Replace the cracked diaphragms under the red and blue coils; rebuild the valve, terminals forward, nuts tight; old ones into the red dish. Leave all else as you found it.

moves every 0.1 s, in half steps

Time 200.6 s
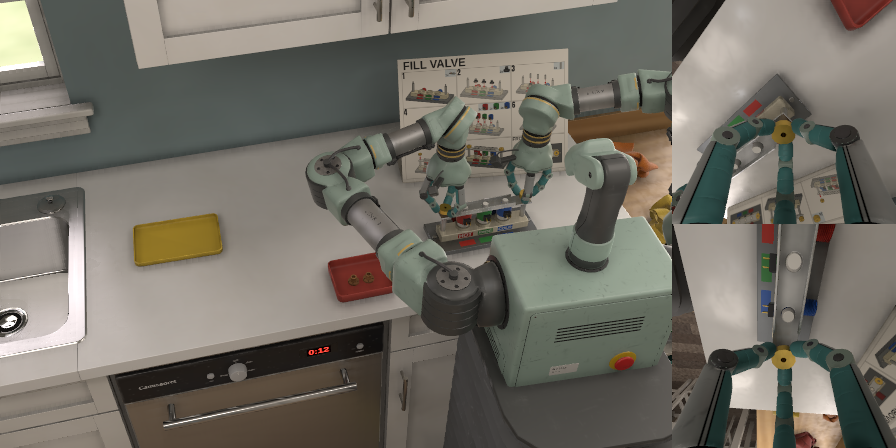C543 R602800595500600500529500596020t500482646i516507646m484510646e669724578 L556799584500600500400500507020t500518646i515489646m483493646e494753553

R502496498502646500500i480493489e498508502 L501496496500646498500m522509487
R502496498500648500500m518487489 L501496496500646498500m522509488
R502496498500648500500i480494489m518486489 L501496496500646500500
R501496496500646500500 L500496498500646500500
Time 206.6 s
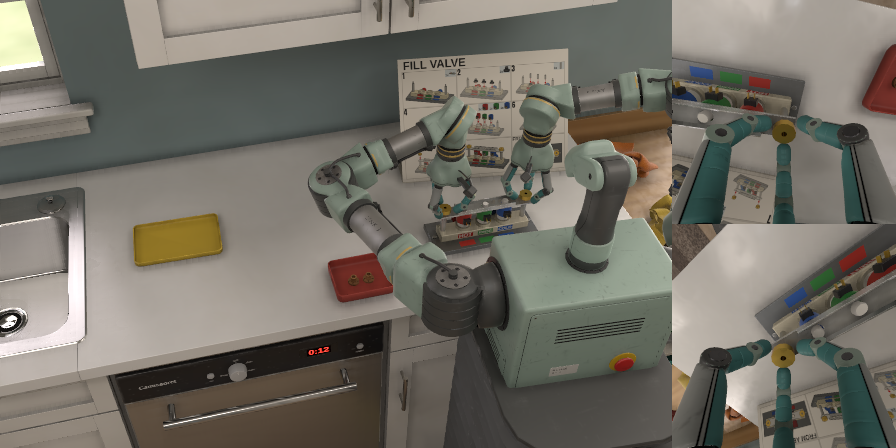C543 R602799595500600500433500574034t500475646i522513646m478512646e669723578 L556799584500600500443500418034t500525646i522488646m478487647e496760554

hold
hold
hold
R503498496500502498500t500504500i496498500m504498500 L500498498500502500500t500496501i496502501m504503500
R503498496500506498500 L500498498500506500500
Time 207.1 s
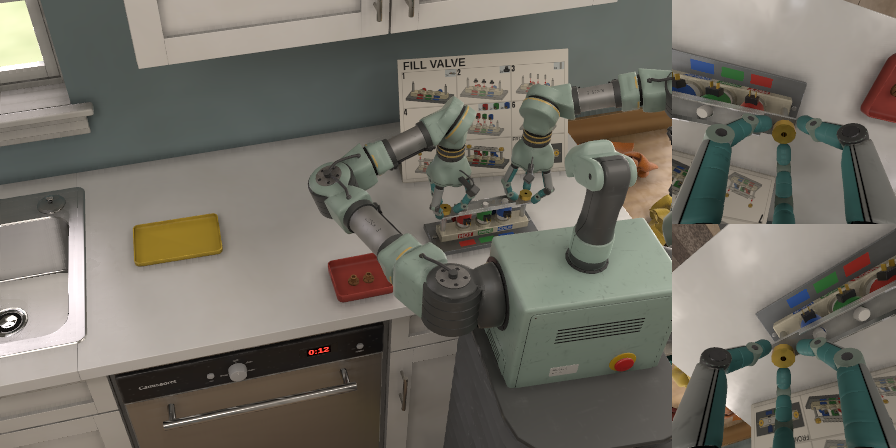C543 R603800595500600500431500572033t500476646i521512646m479512646e669723578 L556799584501600500446500416033t500525646i521488646m479487647e496761554

R501498496500508500500t500504500i496498500m504498500 L500498498500508500500t500496500i496502500m504503500
R501498496500516500500t500504500i496498500m504498500 L500498498500516500500t500494500i494503500m505503500
R501498496500554500500t500504500i496498500m504498500 L500498498500554500500m505502500
R501498496500600500500t500499500i496498500m500500499 L500498498500600500500t500499499i498501499m501501499
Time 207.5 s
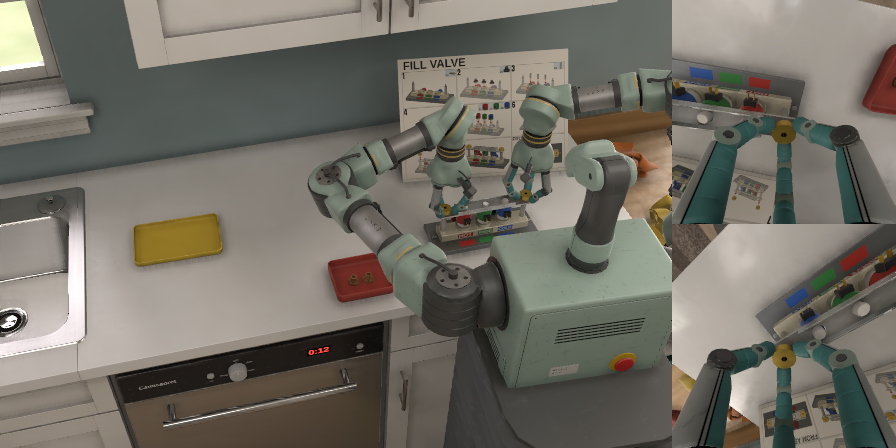C543 R603800595500600500441500580024t500480647i518510647m482510647e669723578 L556799583500600499436500424023t500520648i517490648m483491647e496760554

R500498498500632500500t500505498i493496496m507495496 L500498498502632500500t500494496i491506494m509505495
R500498498500644500500t500511495i485492492m515491492 L500498498500642498500t500487493i484510490m517509490
R502498498502646500500t500516492i479491487m520487488 L500496498500646498500t500483492i480513487m521511488
R502496498502646500500i479492489 L500496498500646498500t500484493m521510488
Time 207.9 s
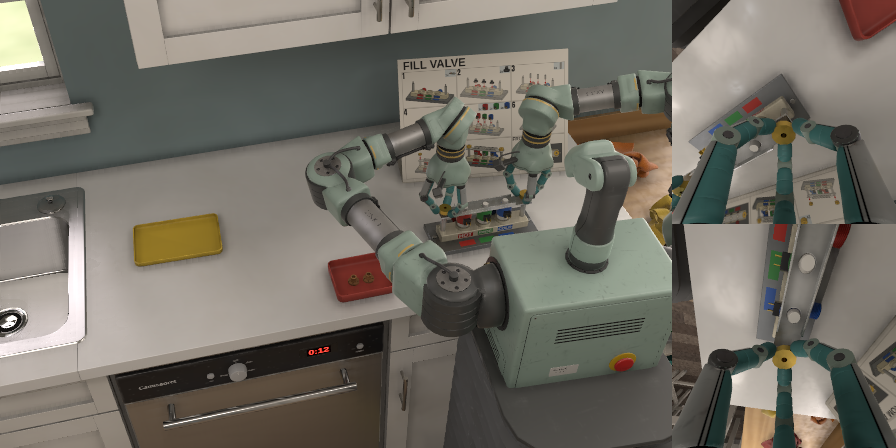C543 R602800595501600500519500598021t500482646i517507646m484510646e669725578 L556800584500600499400500495021t500519646i516490646m483492646e494753553

R502496498502646500500t500514493i479493489 L502496498502646500500t500485493
R502496498500646500500e499510504 L502496498502646500500i481513488
R502496498502648500500i479494489m518487489 L502496498500646500500
R502496498502648500500 L500496498500646498500
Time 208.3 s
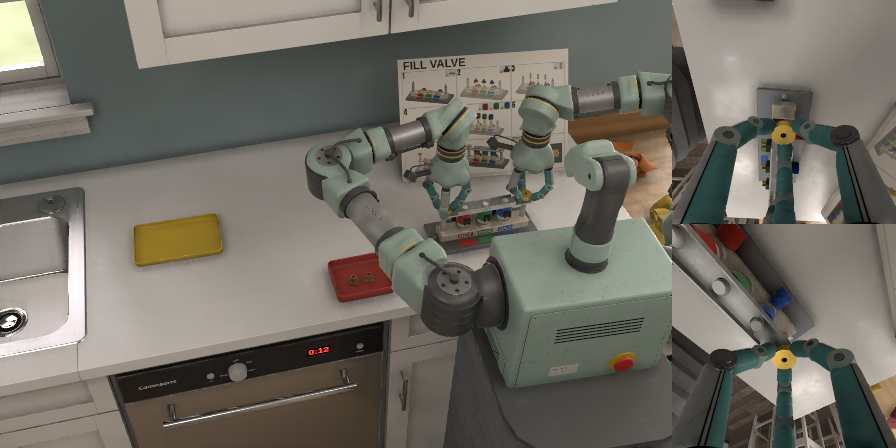C543 R602800595501600500588500548020t500482646i517507646m484510646e669726579 L556800584500600500433500575021t500518646i516490646m484492646e494746552

R503496496502648500500 L500496498500646498500
R503496496500646500500 L501496496500646498500e499478496
R503496496500646500500 L501496496500646500500
R503496496500646500500 L501496496500648500500
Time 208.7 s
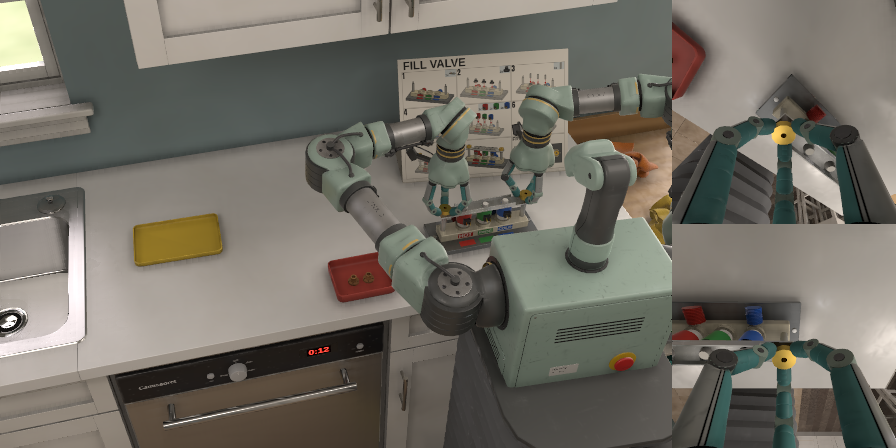C543 R603800595500600500592499462020t500482646i516507646m484509646e670729580 L556800584500600499516501599021t500518646i516490646m484491646e494741551

R501496496502646500500i479495489 L501496496502648500500
R501496496502646500500 L501496496500646498500
R501496496500646500500 L500496498500646498500
R501496496500648500500 L500496498500646498500i481513488m521509488
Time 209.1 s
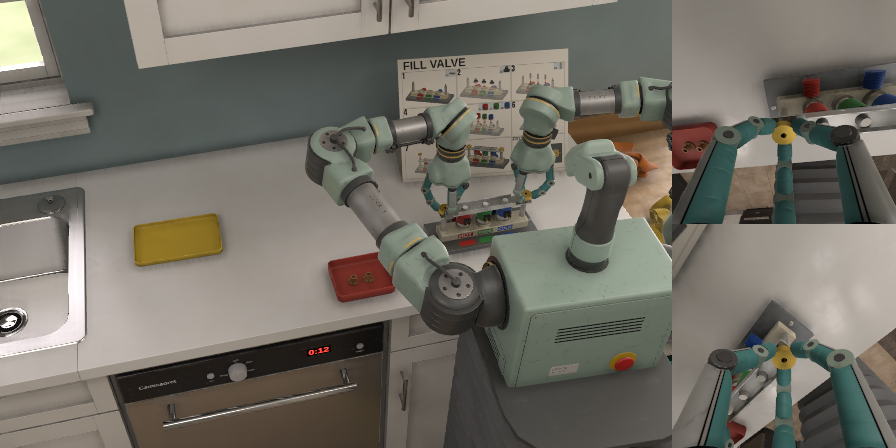C543 R603800595500600500529500404020t500482646i516508646m483509646e671732580 L556800584500600499587500550021t500518646i516490646m484492646e494736550

R501496496500648500500 L500496498500646498500
R499496496500648500500 L500496498500646500500
R499496496500646500500 L498496498502646500500
R499496496500646500500 L498496498502648498500
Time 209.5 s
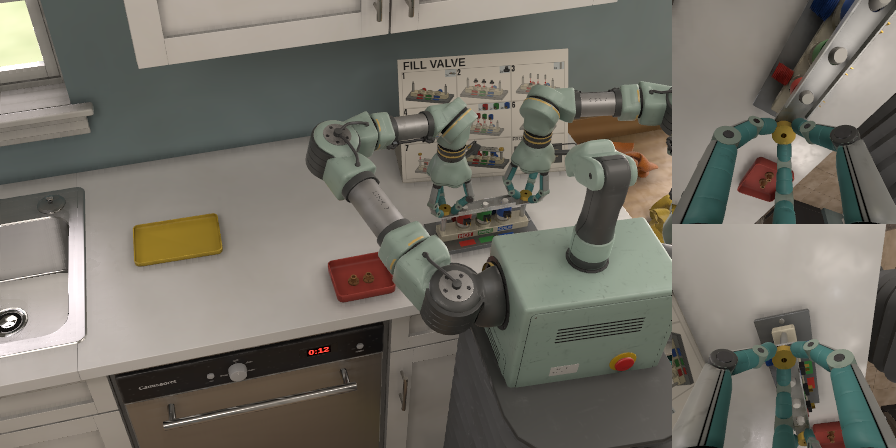C543 R603800595500600500453500412020t500482646i516508646m483509646e672736581 L556800584500600499597500475021t500519646i516491646m484491646e495732550

R498496498500646500500i479495489m519487488 L498496498500648498500
R498496498500646500500e497516504 L500496498500646500500
R498496498500646500500 L500496498500646500500
R498496498500638498500 L500496498500638500500
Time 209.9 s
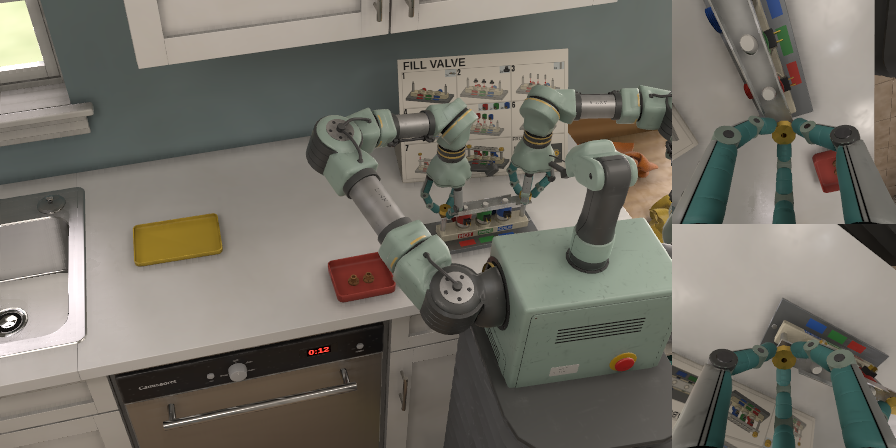C543 R603800594500600500400500492020t500482646i516508646m483509646e672739582 L556800583500600500531500405021t500519646i516491646m484491646e496729549

R500496498500598500500 L500496500500598498500
L500496500500550500500
R500496500500516500500t500512495i481498491m516489491 L500496498500516500500
Rt500509496i484499493m513490493
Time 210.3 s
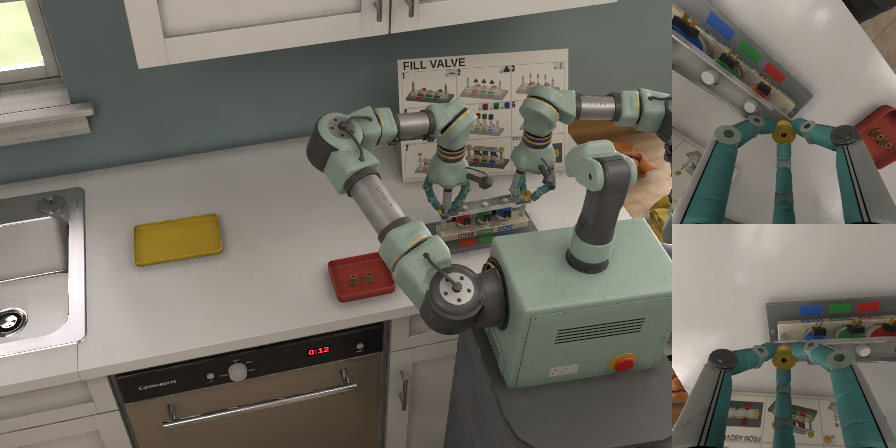C543 R603800594500600500406500534020t500482646i516508646m483509646e672741582 L556800583500600499488499401021t500519646i516492646m484491646e496728549

hold
Rt500511495i483497492m516490491
Rt500513494i481495491m518489490
R500496500502500500500t500514493i480494489m520488488 L500494498
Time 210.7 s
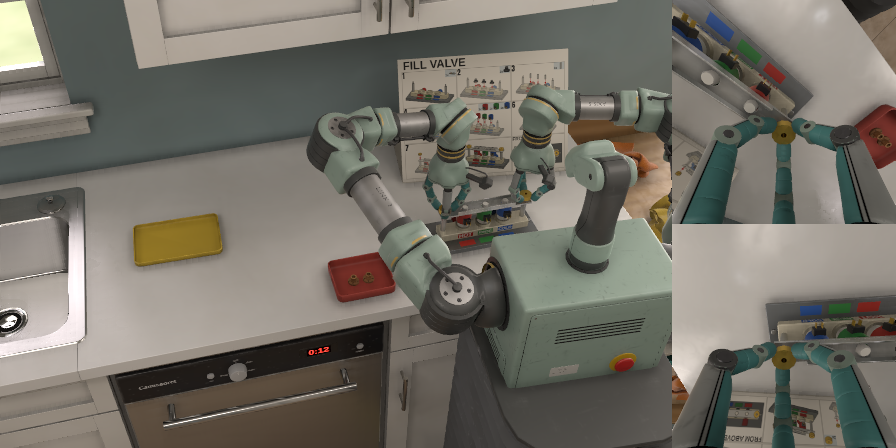C543 R603800594500600499406501534021t500482646i515509646m482508646e672741582 L556800583500600499488499401021t500519646i516492646m484491646e496728549

hold
Rm520489488 Li480510489
Rt500514493
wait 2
R500496500500496500500t500507497i489497495m511494495 L502494500500498500500t500492497i489506495m510506495
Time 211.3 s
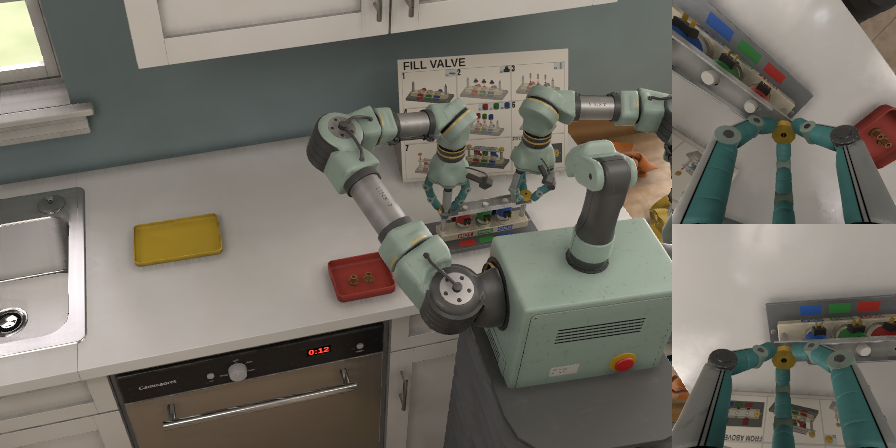C543 R603800594500600500406500535021t500482646i515509646m483508646e672741582 L556800583500600499489499401021t500519646i516491646m484490646e496728549

R500496500500494500500t500499500i499500500m501500500 L502494500500494500500t500499500i499500500m501500500
R500496500500492500500t500498500i501501500m499501500 L502494498500492500500t500501500i501499500m499499500
R500496500500490500500t500498500i502502500m498501500 L500496498502492500500t500502500i502498500m498498500
R500496498500490500500t500497500i503502500m497502500 L500496498502492500500t500503499i503498499m497498499
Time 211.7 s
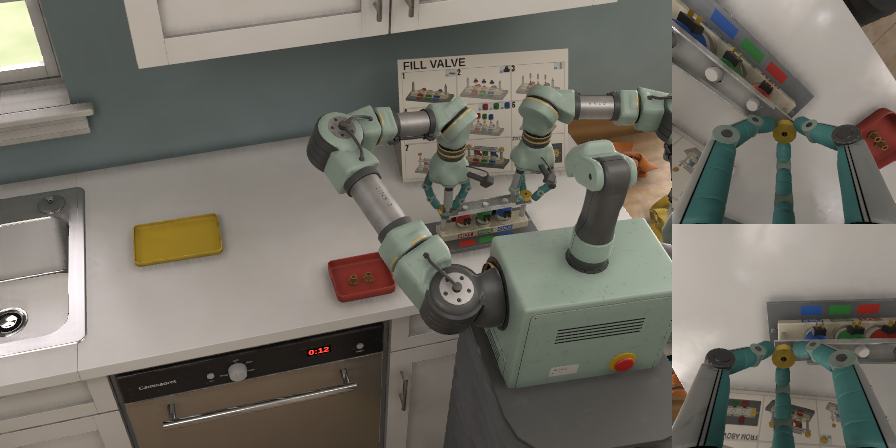C543 R603800595500600500405501530026t500478646i518511646m481509646e671741582 L556799584500600500493500400026t500522647i518490647m482489646e496727549

R500496498500484500500m497502500 L500496498500484500500t500503499
R501492496500446500500 L501492496500446500500
R501488496500400500500t500499500i502501500m499502500 L501488496500402500500i502498500m498499500
R501488496500368500500t500499500i502501500 L501488496500370500500t500501500
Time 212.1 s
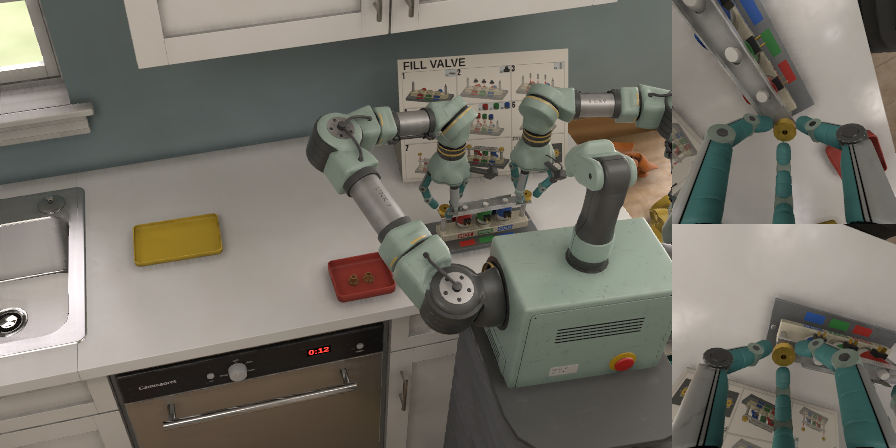C543 R603799595500600500400500492031t500476646i520512646m478511647e671739582 L556798584500600500531500405032t500524646i521488646m480488646e496728549

R502490498500358500500t500498500i502501500 L501492496500358500500
R500494498500356500500 L500494498500354500500t500501501m499500501
R500496498500354500500 L500498498500354500500
R500498498500354500500i501500500 L500498498500354500500e497528508
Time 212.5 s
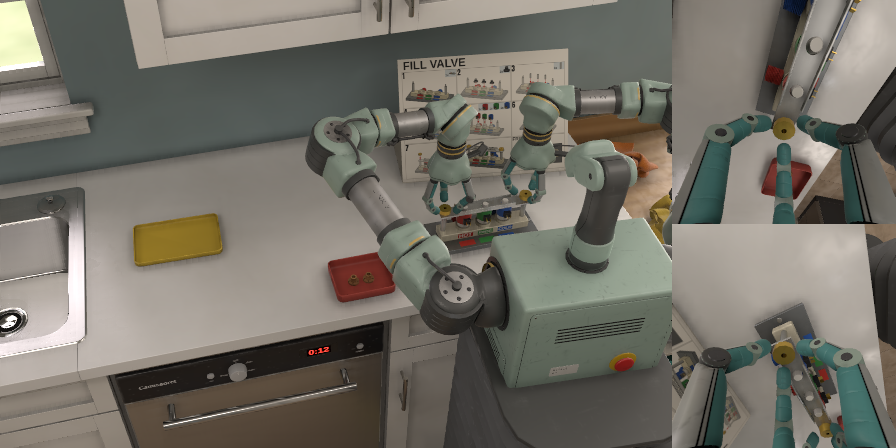C543 R603798595500600500443500418034t500475646i521513647m478512647e671734581 L556797584501600500593499463034t500525647i522488646m478487647e495730549

R500496498500354500500 L500498498500354502500
R501498496500354500500 L501498496500354502500
R501498496500354500500m500501500 L500496498500354500500
R501498496500354500500 L501498496500354500500
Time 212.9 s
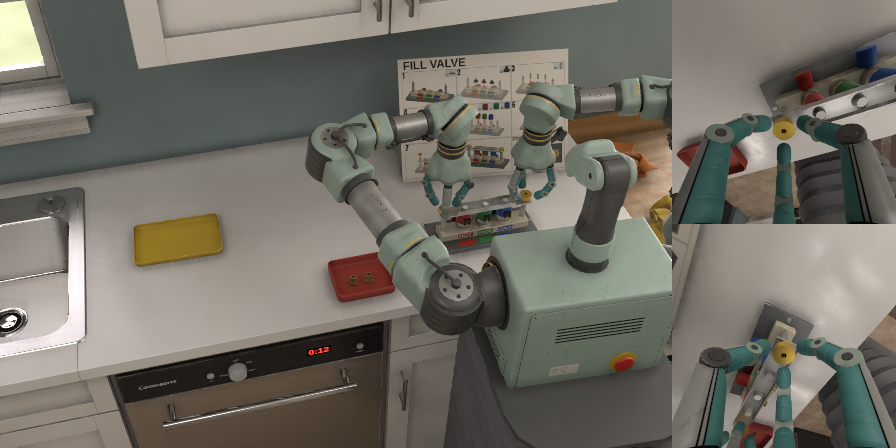C543 R603798595500600500527500404034t500474646i522513647m478513647e671730580 L556797584500600500587500548034t500525647i522488646m478487647e495734550

R500496498500354500500 L500498498500354500500
R500496498500354500500 L500498498500354502500
R500496498500356500500 L500498498500354502500
R502498498500356500500 L502498498500354500500
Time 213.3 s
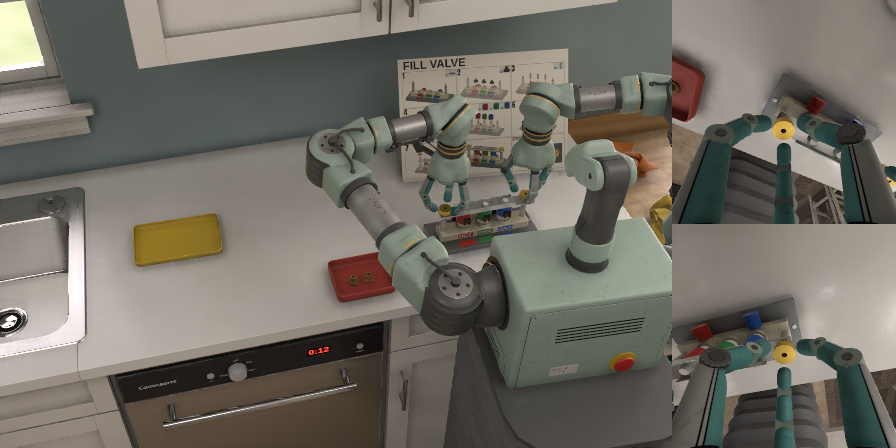C543 R602798595500600500591500460035t500474646i522513647m478513647e670727579 L556798584500600500518500598034t500525647i522488646m478487647e494738551

R502498498500354500500 L503498496500354500500
R500498498500354500500 L501498496500354500500
R501498496500354500500 L500496498500356502500
R501498496500354500500 L500498498500356502500
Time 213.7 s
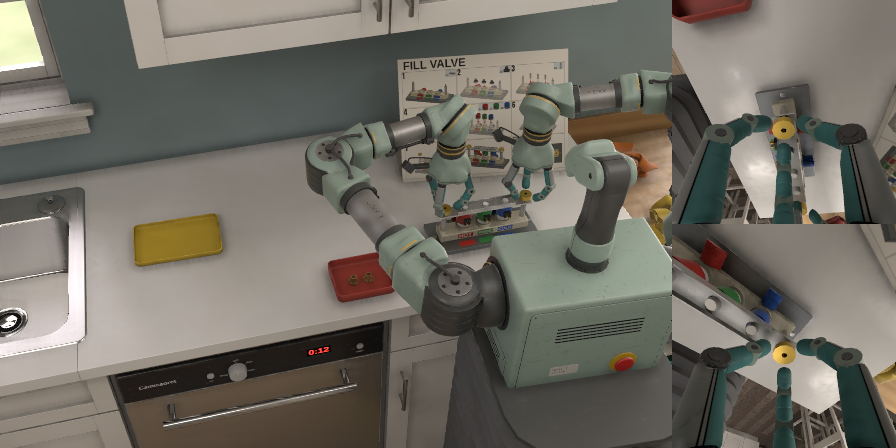C543 R603798595500600500589500545035t500474646i522513647m478513647e670725578 L556797584500600500435500576034t500525647i522488646m478487647e494743551

R502498498500354500500 L502498498500354502500e505542509
R502496498500354500500 L503498496500354500500
R500496498500354500500 L500498498500354500500
R500500498500354500500 L500500498500354500500
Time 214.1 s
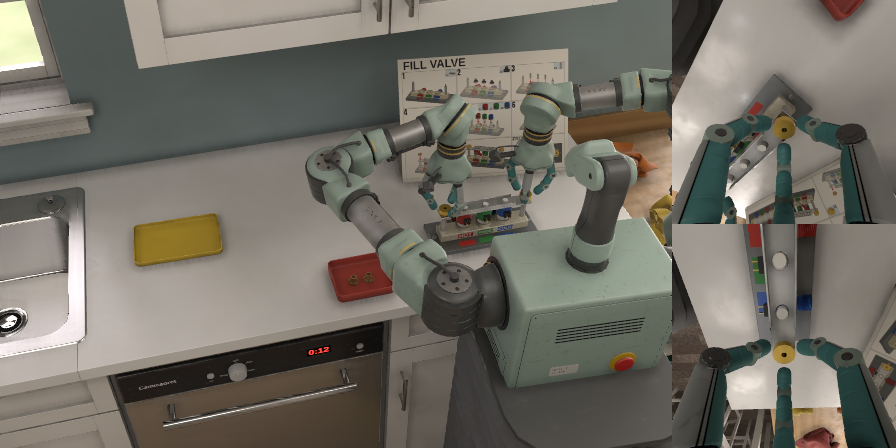C543 R603798595500600500521500598035t500474646i522513647m478513647e669723578 L556797584500600500400500498034t500525647i522488646m478487647e494750553

R500504498500354500500 L500502498500354502500
R500506498500354500500 L503506496500356502500
R500506498500362500500 L503508496500364500500
R501506496500404500500 L500506498500404500500
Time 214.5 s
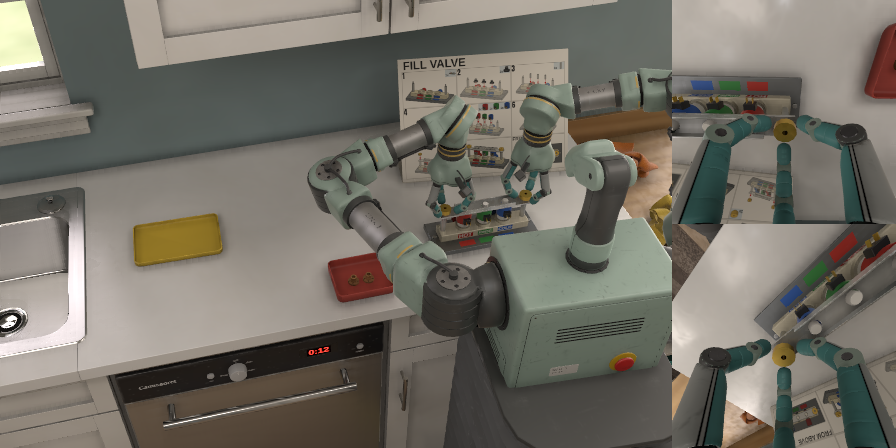C543 R603799595500600500440500580035t500474646i522513647m478513647e669723578 L556799584500600500435500424034t500525647i521488646m478487647e495757554

R501502496500450498500 L500502498500450500500
hold
Li501499501
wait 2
Li502499501
R500498498500502502500t500504500i496498500m504497500 L500498498500502500500t500494500i496502501m505503500
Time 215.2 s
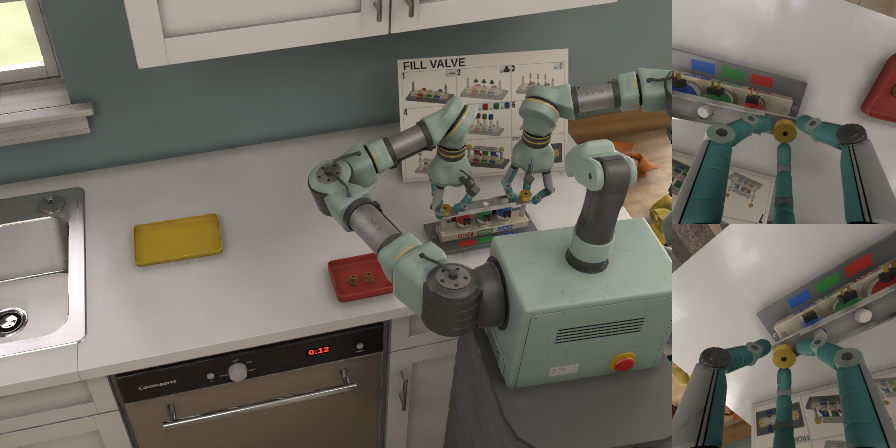C543 R603800595501600500430500572035t500474646i522513647m478513647e668723578 L556799584500600500446500416034t500525647i521488646m478487647e496759554

R500498500500506502500 L498498498500504500500
R502498500500508500500t500504500i496498500m504497500 L498498498500506500500t500494500i496502500m505503500
R502498498500508500500t500504500i496498500m505497500 L498498498500508500500t500494500i494503500m505503500
R500498498500534500500t500504500i496498500 L500498498500534500500t500498499i498501499m501501499
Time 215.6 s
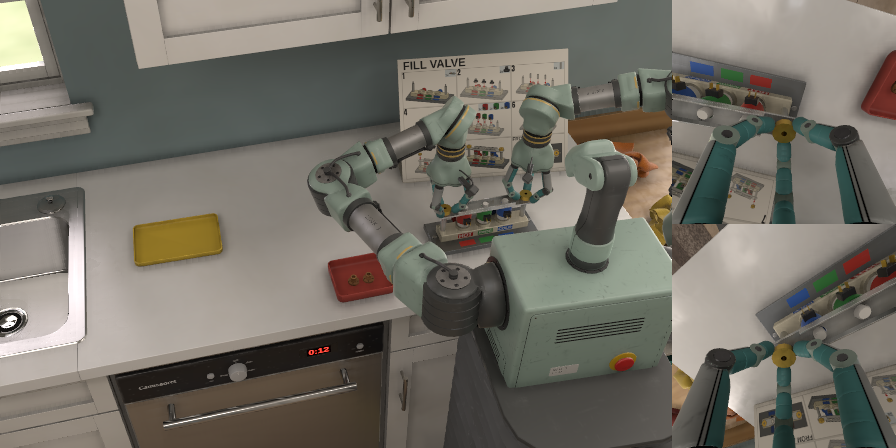C543 R603800595500600500433500574025t500479646i518510647m482510647e669723578 L556799584500600499443500418024t500520648i518490647m483490647e495759554

R500498498500578500500t500502500i499500500m501500500 L500498498502578500500t500493496i491506495m509505495
R500498498500618500500t500505498i492496496m508495496 L500498498502618500500t500487493i484511490m516509490
R500498498500638500500t500511495i485492492m515490491 L500498498500638500500i485510492m516508492
R500498498500644500500t500516492i479488488m520487487 L500496498500644498500i485510492m515509492
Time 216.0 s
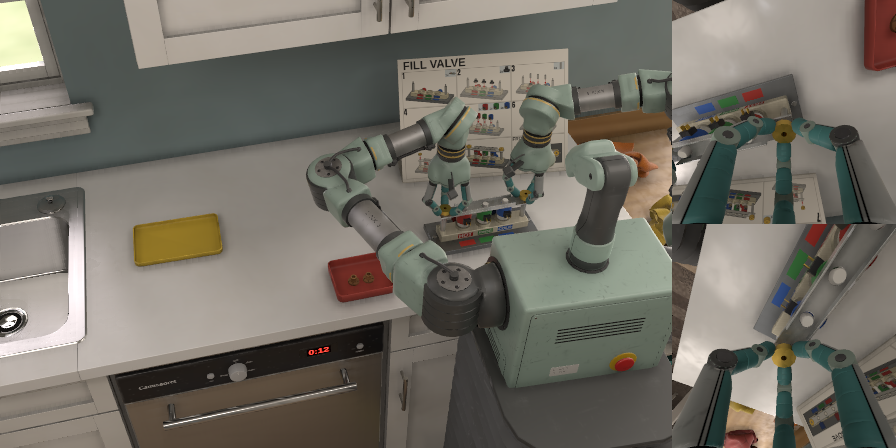C543 R603800595500600500486500599022t500481646i517509646m484510647e669724578 L556799584500600500407500463021t500519646i516490646m484490646e495754553

R498496498502646500500i480489488 L500496498500646498500t500486494i483511491m517510491
R498496498502646500500 L500496498500646498500t500484493i482512489m518511490
R498496498502646500500 L500496498500646500500t500484492i481513488m519511489
R498496498500648500500i482489489 L500496498500646500500
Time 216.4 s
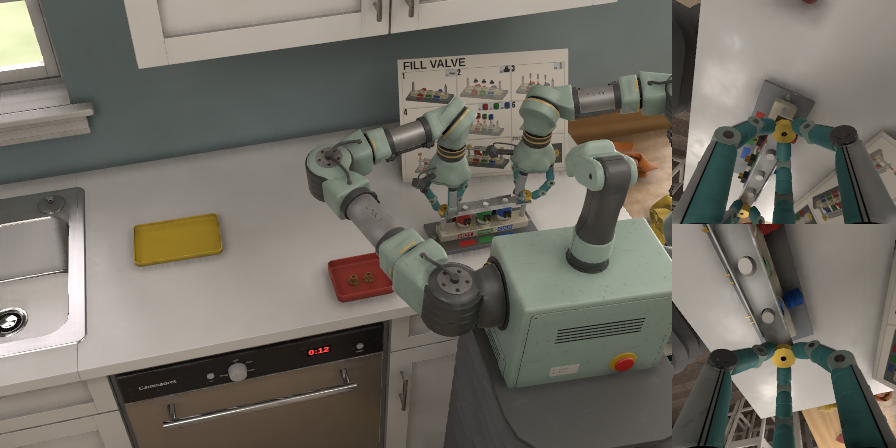C543 R603800595500600500567500574021t500481646i515509646m484509646e670726579 L556799584500600499413501549021t500518646i516490646m484491646e494747552

R498496498500648500500 L500496498500646498500t500484492
R498496498502648500500 L500496498500646498500
R500496500502646500500 L500496498500648498500
R500496500502646500500 L500496498502648498500e501478496
